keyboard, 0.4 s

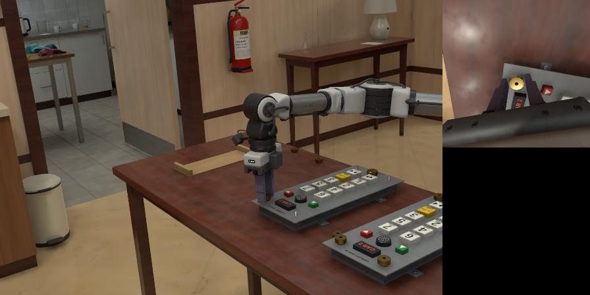R 70 534 1264, 1 100 0, 55 0 84, 32. Base. Camera 585, -2 30 95, 100 8 0

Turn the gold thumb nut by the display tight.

> q32 x14
